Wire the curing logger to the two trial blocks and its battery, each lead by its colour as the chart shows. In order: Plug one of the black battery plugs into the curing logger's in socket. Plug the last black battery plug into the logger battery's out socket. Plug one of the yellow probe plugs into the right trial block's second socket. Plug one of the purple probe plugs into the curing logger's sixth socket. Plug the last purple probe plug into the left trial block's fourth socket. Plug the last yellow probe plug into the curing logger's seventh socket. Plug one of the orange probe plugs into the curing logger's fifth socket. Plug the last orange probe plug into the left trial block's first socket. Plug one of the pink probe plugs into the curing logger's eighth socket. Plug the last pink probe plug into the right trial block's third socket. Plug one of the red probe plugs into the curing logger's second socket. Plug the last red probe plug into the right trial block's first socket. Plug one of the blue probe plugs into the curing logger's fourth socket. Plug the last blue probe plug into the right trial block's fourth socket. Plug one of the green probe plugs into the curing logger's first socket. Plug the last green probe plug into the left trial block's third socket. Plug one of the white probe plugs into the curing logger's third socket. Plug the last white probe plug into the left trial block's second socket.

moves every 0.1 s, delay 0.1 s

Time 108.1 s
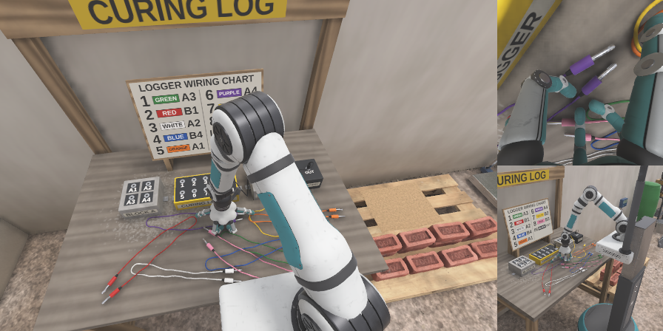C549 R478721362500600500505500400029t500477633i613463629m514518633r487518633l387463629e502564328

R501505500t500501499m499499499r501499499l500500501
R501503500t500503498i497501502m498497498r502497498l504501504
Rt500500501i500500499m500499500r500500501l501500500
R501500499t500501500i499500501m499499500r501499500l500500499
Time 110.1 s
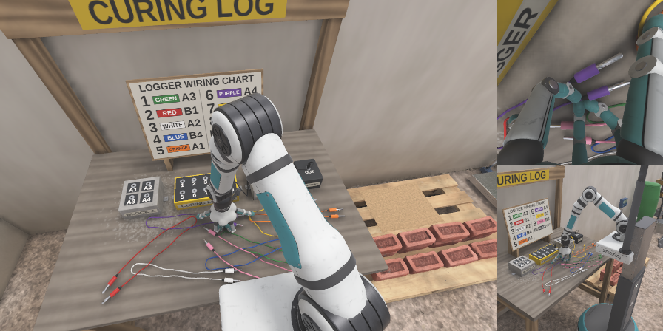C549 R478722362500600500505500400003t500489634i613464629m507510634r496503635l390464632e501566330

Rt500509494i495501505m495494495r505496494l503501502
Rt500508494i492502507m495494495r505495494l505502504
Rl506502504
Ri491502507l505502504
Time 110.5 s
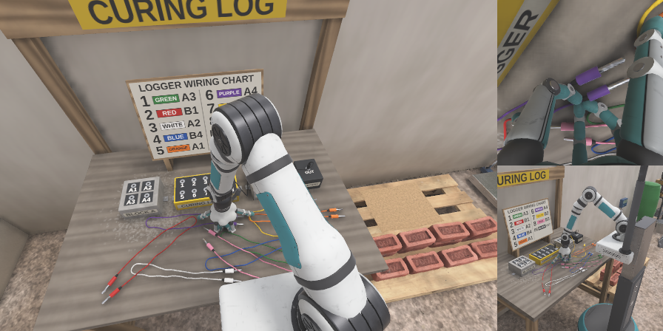C549 R478722362500600500505500400001t500491632i611464631m507509633r496504633l394466635e501566329

R501501499500500500500l505501503
Ri492502506l504501503
Ri494502505
Ri494502505
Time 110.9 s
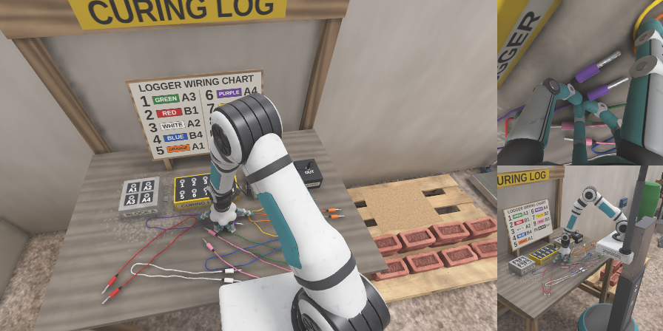C549 R478722362500600501505501400001t500491632i609465633m507509633r496504633l397467637e501565329

R502498498
R504491497
R508489495i494502505l502501502
R514491492t500504497i494502505m497496497r503497497
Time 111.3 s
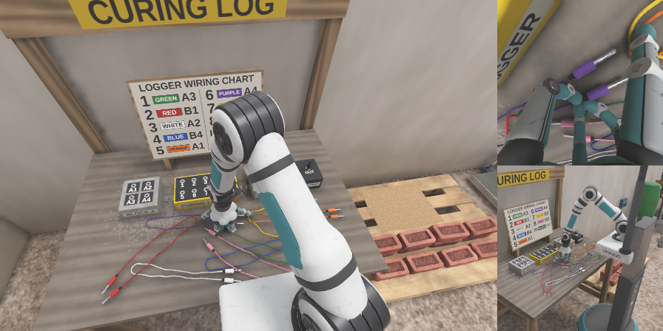C549 R479720361500600500505500400001t500491632i605466637m507509633r496504633l401468641e502564328

R518496491t500503498m498498498r503498498
R518501491i499500501l498499498
R513505493500501500500i501499499
R506508496i502499498m497497498l499499499
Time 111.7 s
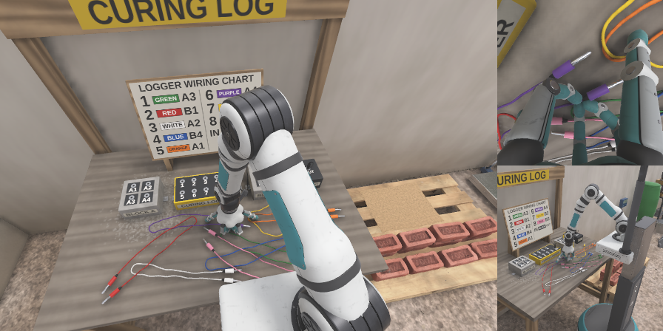C549 R485719358500600500504500400002t500491633i601467639m507509633r496504633l400468640e505561328

R503508498t500502498i503499498m498498498r501500498l498499499
Rt500495499i505498496m501503499r497506499l494498496
Rt500488500i509497493m505508500r492512500l493498494
Rt500487500i514496488m506509500r491513500l494498495
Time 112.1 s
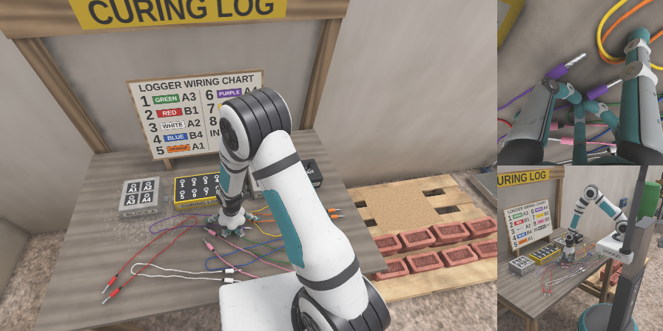C549 R486722358500600500504500400007t500488632i602467638m508511633r494507632l395466636e505563329

Ri510497491
Ri504499496
Ri502499498r499502500l496499496
Ri503499497l496499496
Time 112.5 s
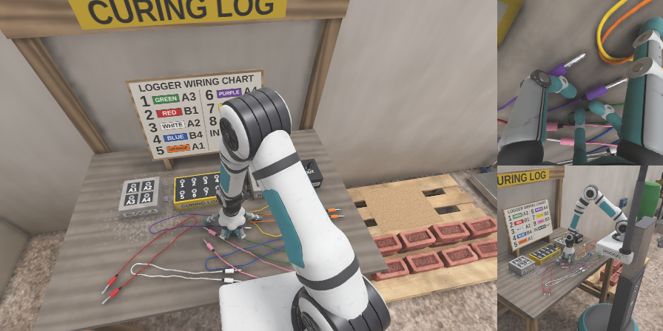C549 R486722357500600500504500400030t500477632i610464632m513518633r487518633l391465633e504563329

R501498499
R501496499i502499498
R501491500
R500485500
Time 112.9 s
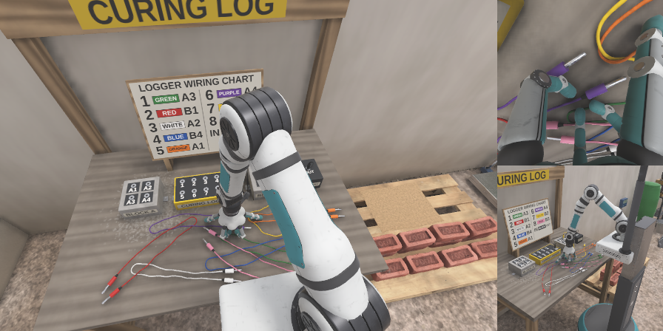C549 R486721357500600500504500400030t500477632i612464630m513519633r487518632l391465633e505562329

R499477500
R497470501
R495466503
R494468504
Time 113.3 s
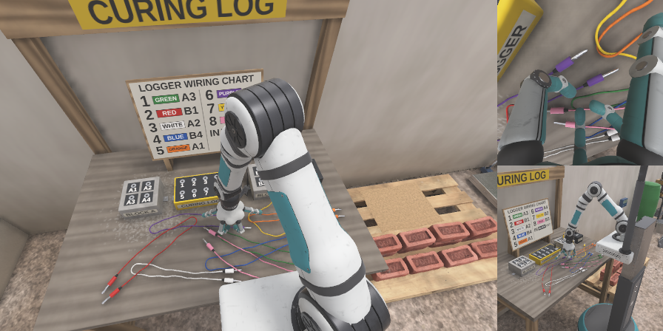C549 R485712358500600500504500400030t500477632i613463629m513519633r487518632l391465633e508556324

R495476503
R498489501
hold
hold
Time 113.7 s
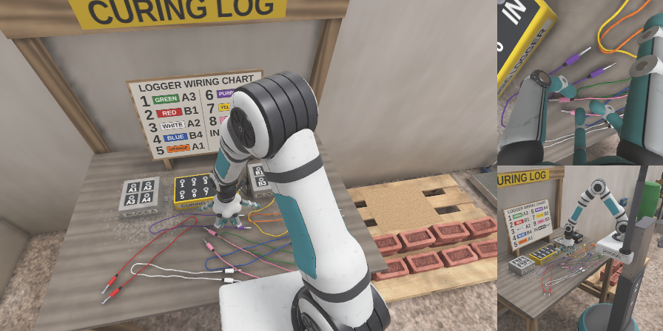C549 R483702360500600500504500400030t500477632i613463629m513519633r487518632l391465633e510550319

hold
hold
R511512497500503500500t500502500m499498500r501499500
R521525495500506500500t500501499i499500500m499499499
R524530495500507500500t500503498i498501502m498497498r502497498l498499498
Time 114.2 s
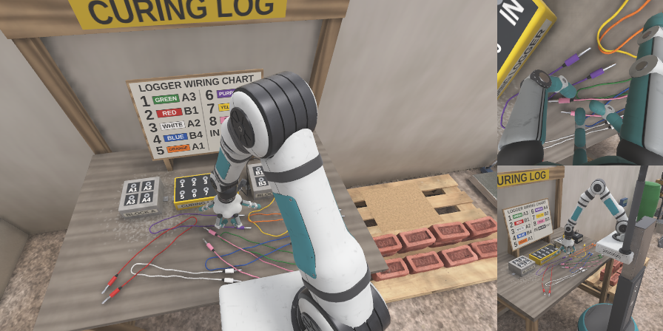C549 R485704359500600500502500400030t500477632i613463629m513518633r487518632l391465633e510551320

R521528496500506500500t500501500i500500499m499499500r500499500l496499496
R514526496500504500500t500502500i499501501m498498499r501498499l497499498
R508522497t500504498i494502505m497497498r502497498l501500500
R504514499t500500501i501500499m501501501r500501501l497499497
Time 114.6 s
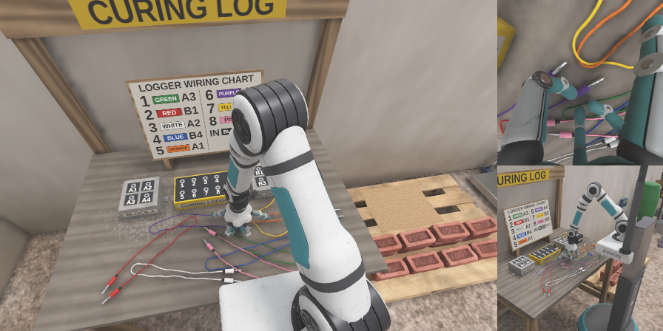C549 R493717357500600499494499400025t500479632i611464630m512516632r488516632l390465632e509559328

R502508500
R501504499
R501502499
R501501499
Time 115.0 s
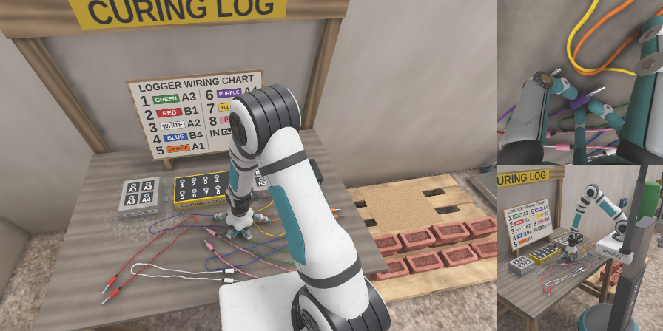C549 R494722357500600500493500400025t500480632i612464630m512517633r488517632l388464630e508562331

hold
Rt500501500m499499500r501499500
Rt500505500m497496500r503496500
hold
